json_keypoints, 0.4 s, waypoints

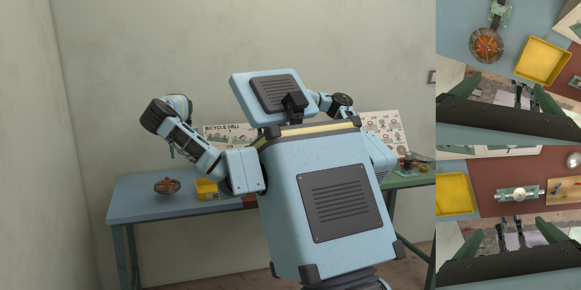R 428 -64 248, 0 0 -100, 0 -100 0, 110. L 504 324 225, 0 0 -100, 0 -100 0, 110. Base. Camera -804 589 669, 91 -29 -29, -31 -95 -4
{"right": {"points": [427.6, -64.6, 368.4, 427.6, 0.7, 248.6, 427.5, -129.3, 248.3]}, "left": {"points": [504.1, 323.8, 345.4, 504.2, 259.1, 225.3, 504.1, 389.1, 225.6]}, "base": [0.0, 0.0, 0.000]}

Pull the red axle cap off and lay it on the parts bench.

{"right": {"points": [427.5, -63.0, 368.6, 427.4, 2.1, 248.6, 427.4, -127.9, 248.6]}, "left": {"points": [506.6, 332.1, 340.9, 507.1, 267.1, 220.9, 506.4, 397.1, 220.9]}, "base": [-0.1, 0.9, 0.000]}
